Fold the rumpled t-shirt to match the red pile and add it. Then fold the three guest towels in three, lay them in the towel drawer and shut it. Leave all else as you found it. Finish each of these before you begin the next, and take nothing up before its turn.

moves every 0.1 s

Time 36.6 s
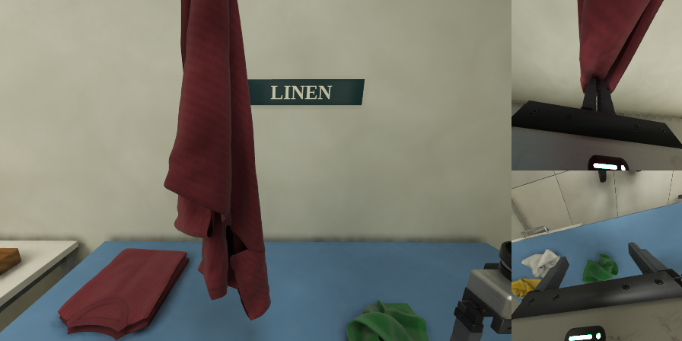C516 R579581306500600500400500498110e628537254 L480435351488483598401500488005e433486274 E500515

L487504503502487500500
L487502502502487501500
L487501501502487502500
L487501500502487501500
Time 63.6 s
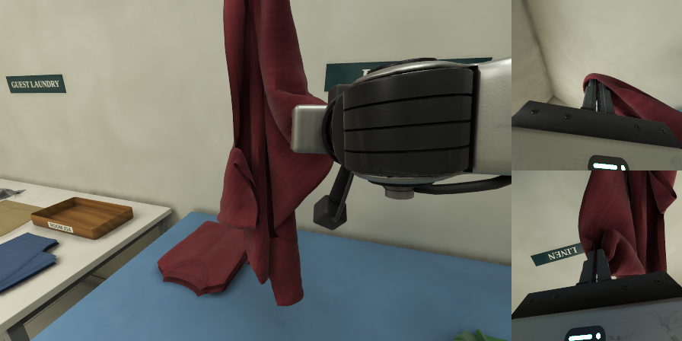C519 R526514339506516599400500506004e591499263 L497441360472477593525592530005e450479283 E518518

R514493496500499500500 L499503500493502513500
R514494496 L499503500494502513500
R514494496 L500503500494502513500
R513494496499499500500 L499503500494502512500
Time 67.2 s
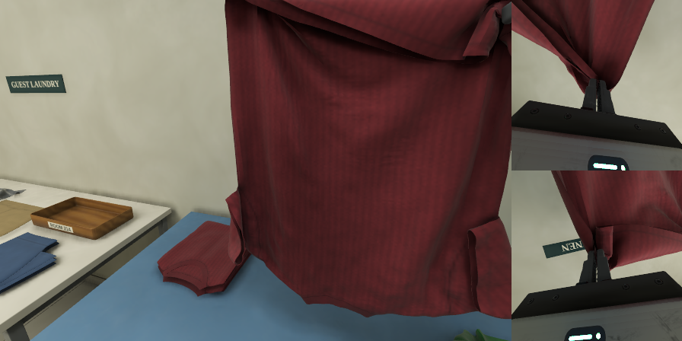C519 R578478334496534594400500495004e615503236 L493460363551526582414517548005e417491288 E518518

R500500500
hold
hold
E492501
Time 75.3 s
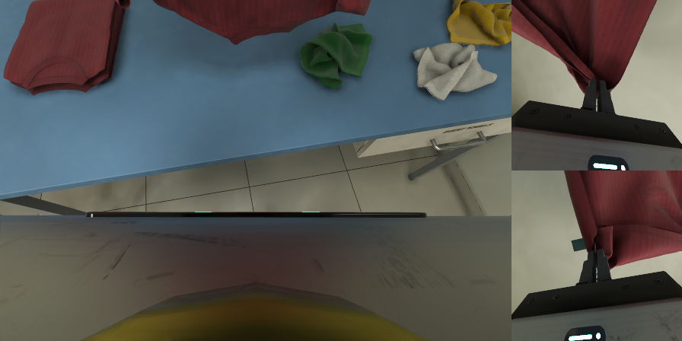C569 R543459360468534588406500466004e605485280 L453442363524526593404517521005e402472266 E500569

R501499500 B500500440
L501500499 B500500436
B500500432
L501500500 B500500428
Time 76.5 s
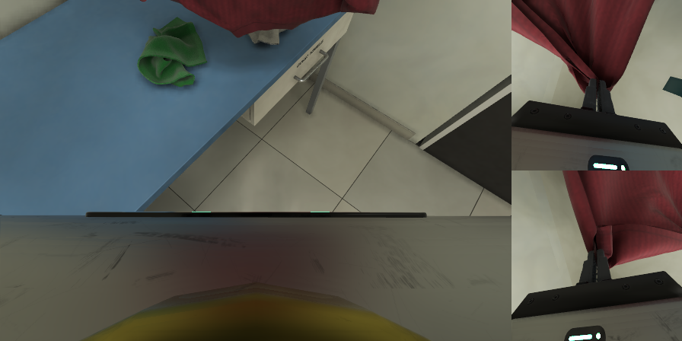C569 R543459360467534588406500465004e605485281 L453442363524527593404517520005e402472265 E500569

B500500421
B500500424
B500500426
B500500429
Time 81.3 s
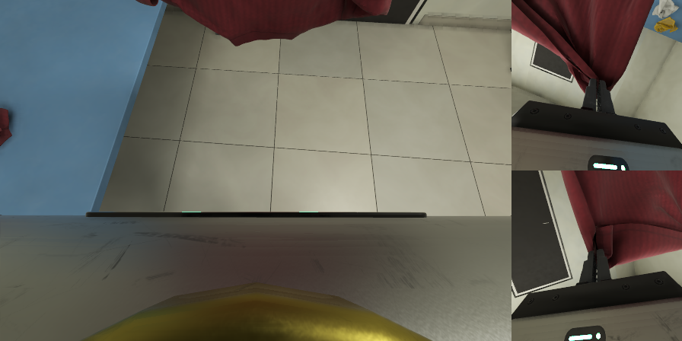C569 R542459360468534588406500466004e606485281 L452441363524526594404516521005e403472271 E500569

B467500500
B472500500
B477500500
B483500500
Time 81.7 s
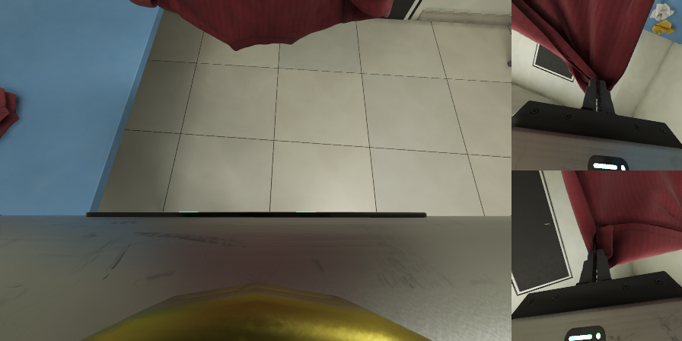C569 R542459360468534588406500466004e606485280 L452441363524526594404516521005e403472269 E500569

B488500500
hold
B499500506
B500500521
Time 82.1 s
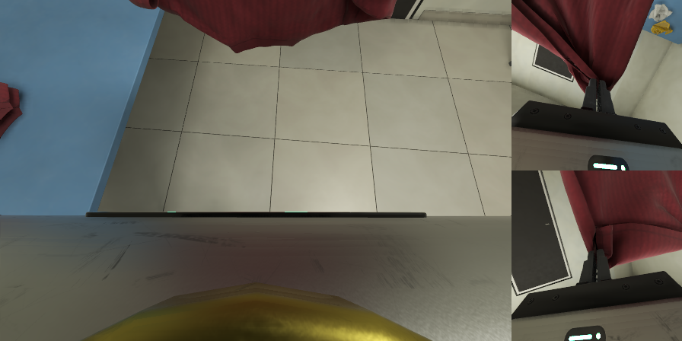C569 R542459361468534588406500466004e606485277 L452442363524526593403516520005e403472269 E500569

R499500501 B500500538
R497499499 L497499498 B500500550
B500500553
B499500546
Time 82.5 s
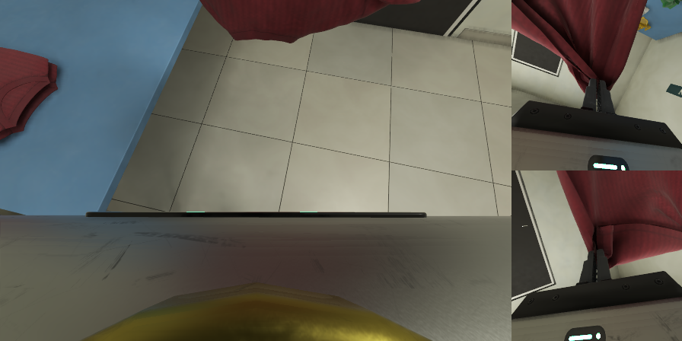C569 R542459361468534588406500466004e607485276 L452441363525526593404517521005e403472270 E500569

B499500532
B500500514
R503500499 L503500500
hold
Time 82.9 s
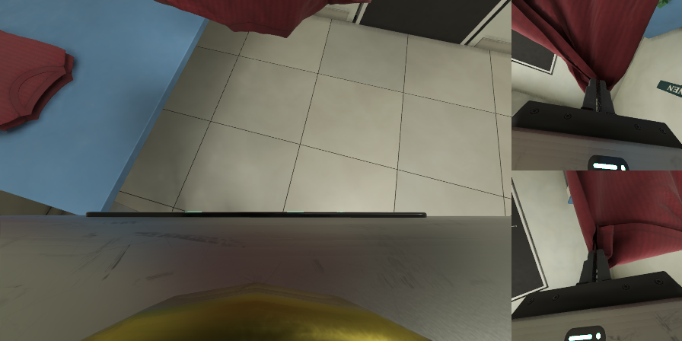C569 R543459360468534588406500466004e606485278 L453442363525526593404517521005e402472268 E500569

R501500500
hold
hold
hold
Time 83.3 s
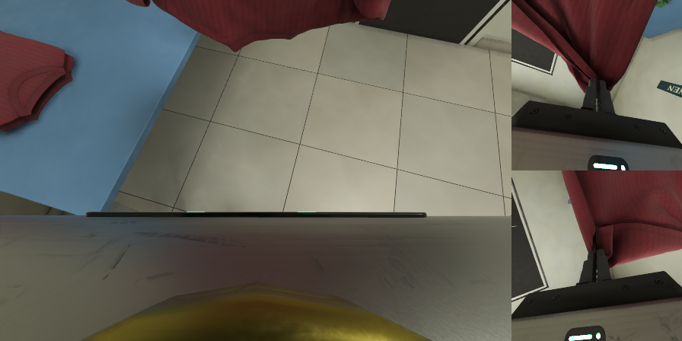C569 R542459361468534588406500466004e606485278 L453442363525526593404517521005e403472268 E500569

hold
hold
hold
E502499
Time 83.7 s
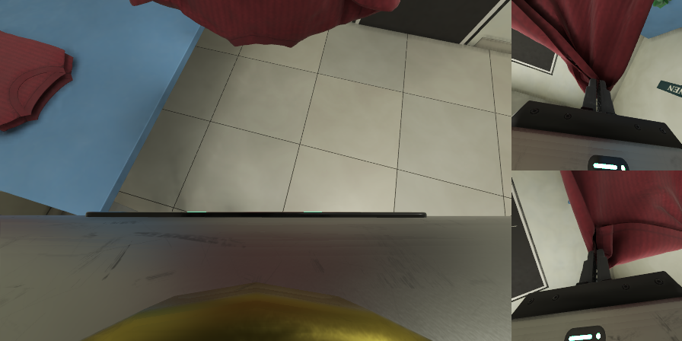C569 R543459361468534588406500466004e606485278 L453442363525526593404517521005e403472268 E500569

E518490
E547473
E580454
E606439
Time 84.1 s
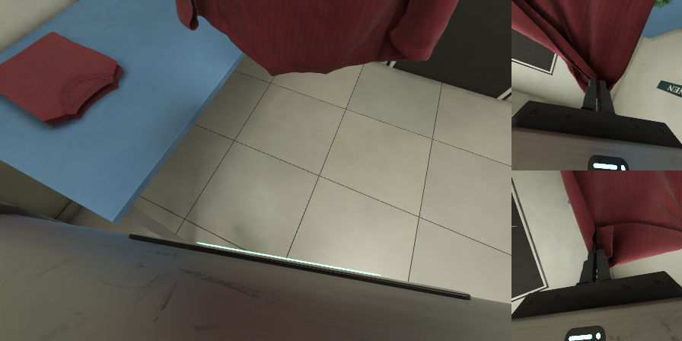C562 R569461346488534593401500487004e613487252 L482444368545526586411517542005e412474287 E513561

E618433
E611437
E587451
E552471
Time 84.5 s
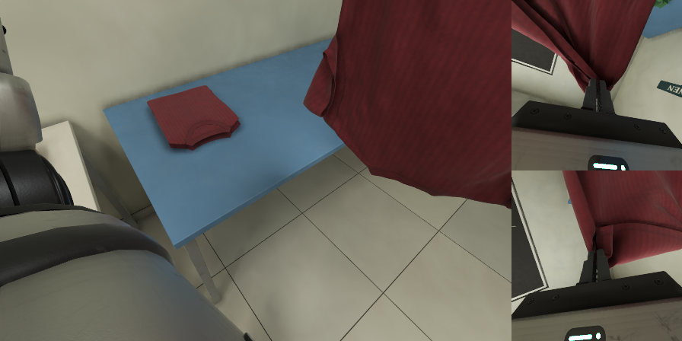C547 R612466301530534589405500532004e611492197 L544449360578526557438517577005e445479317 E539547

hold
hold
hold
hold
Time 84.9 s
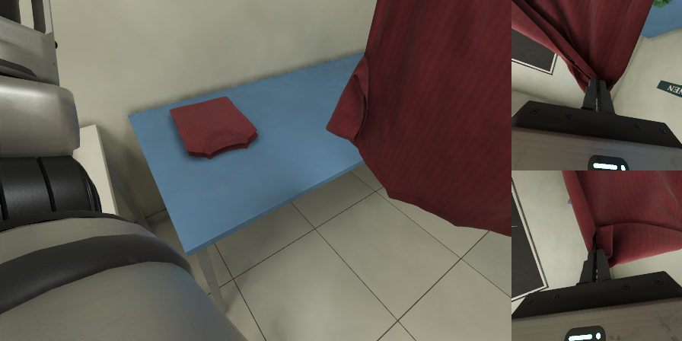C546 R616467295535534587407500537004e609493192 L550449357580526553442517580005e450480320 E542545

hold
hold
hold
hold
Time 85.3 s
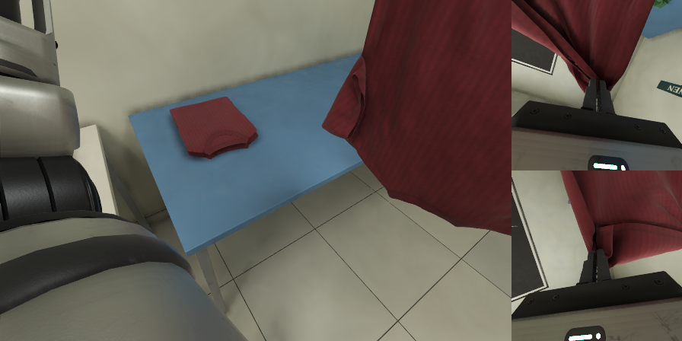C546 R616467295535534587407500537004e609493192 L550449357580526553442517580005e450480320 E542545

hold
hold
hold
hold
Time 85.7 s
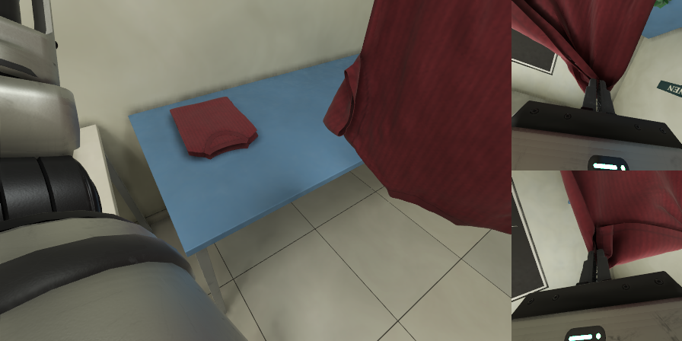C546 R616467295535534587407500537004e609493192 L550449357580526553442517580005e450480320 E542545

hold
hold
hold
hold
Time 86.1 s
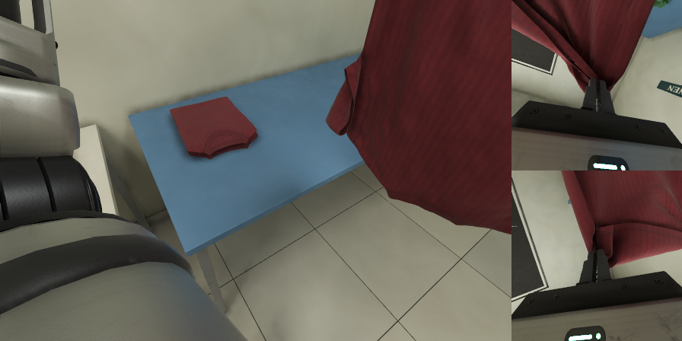C546 R616467295535534587407500537004e609493192 L550449357580526553442517580005e450480320 E542545

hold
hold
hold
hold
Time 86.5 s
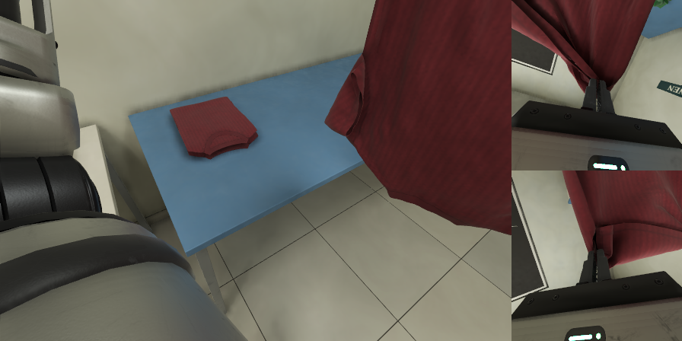C546 R616467295535534587407500537004e609493192 L550449357580526553442517580005e450480320 E542545

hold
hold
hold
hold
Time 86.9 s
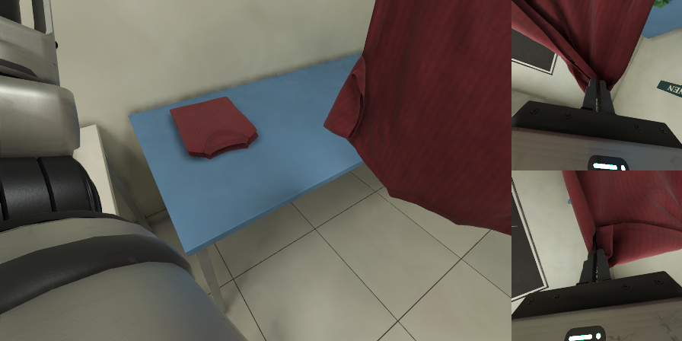C546 R616467295535534587407500537004e609493192 L550449357580526553442517580005e450480320 E542545

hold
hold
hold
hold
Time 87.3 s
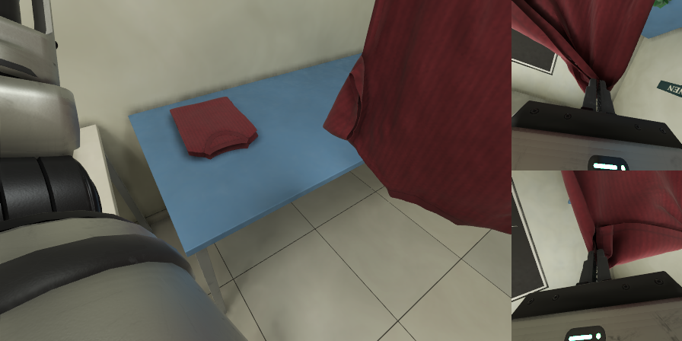C546 R616467295535534587407500537004e609493192 L550449357580526553442517580005e450480320 E542545

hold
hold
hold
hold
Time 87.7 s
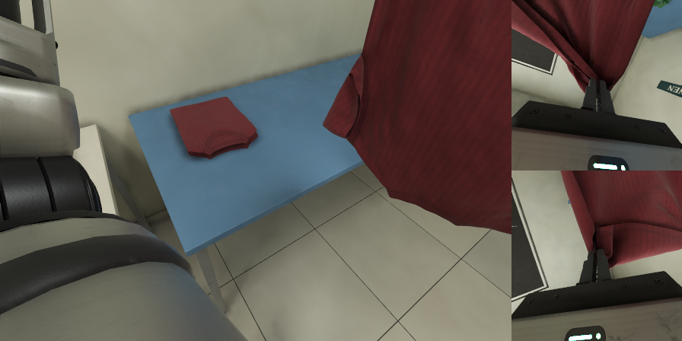C546 R616467295535534587407500537004e609493192 L550449357580526553442517580005e450480320 E542545

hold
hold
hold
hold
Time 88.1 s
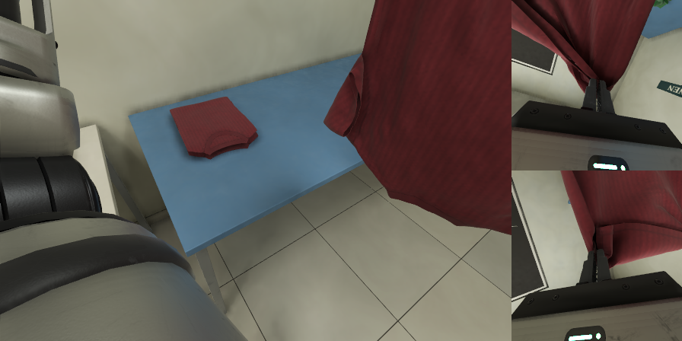C546 R616467295535534587407500537004e609493192 L550449357580526553442517580005e450480320 E542545

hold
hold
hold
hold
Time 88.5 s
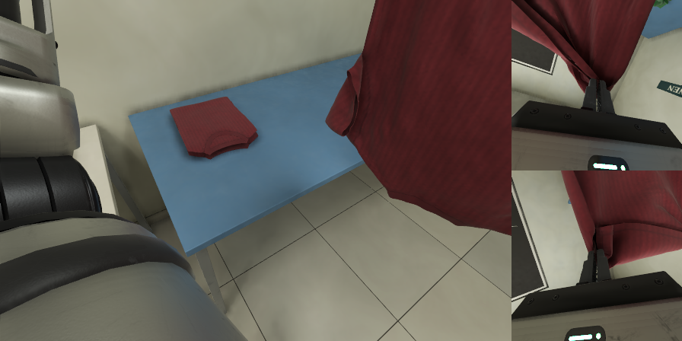C546 R616467295535534587407500537004e609493192 L550449357580526553442517580005e450480320 E542545

R488501505500499500500 L489501507501497500500
R476502511499498500500 L478501514501494501500
R469501513499497500500 L472501518501493501500
R470502513499497500500 L473502518501492501500
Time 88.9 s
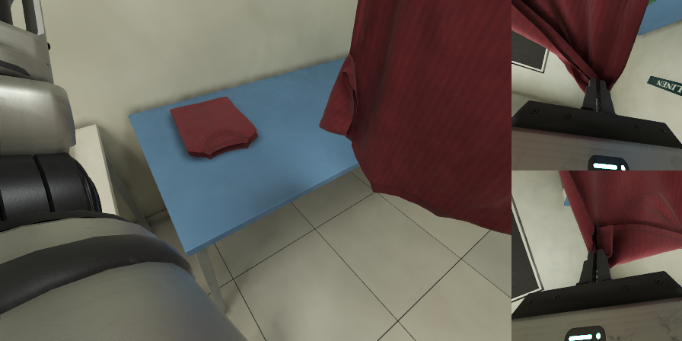C546 R606468300532535588406500534004e608490194 L541450363575526560435515575005e446481320 E542545

R472502512500497500500 L475502516502492501500
R473502512500497500500 L475502516502492501500
R472502512499497500500 L474502517501492501500
R471502512499497500500 L473502517501493501500
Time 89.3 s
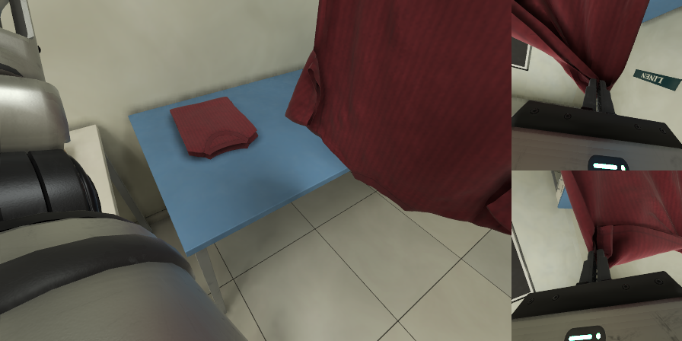C546 R593469305528536589405501530004e605487200 L529451370567526569426512567005e440484320 E542545

R471502512500497500500 L473502516501493501500
R472502512500497500500e491490511 L474502516501492501500
R472502512499497501500 L475502516502492501500
R472502512499497501500 L474501516502492501500e491510504
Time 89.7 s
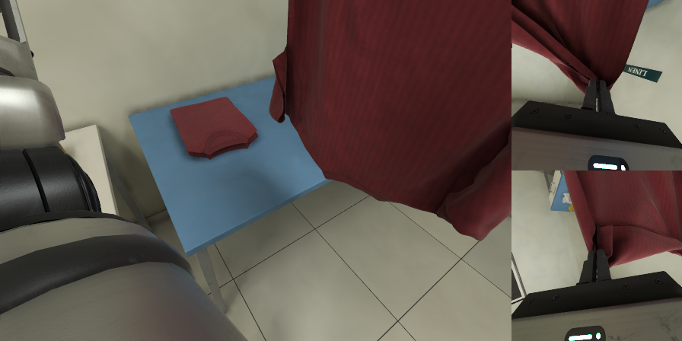C546 R580470310524537590403500526004e601483205 L517452377559525577419510558005e435487320 E542545

R472503512500497500500 L474502517501492501500e494512506
R472502512500497500500 L474502517501493501500e494511505
R472502512499497500500 L474501516502493501500
R472502512499497500500 L473501516502492501500
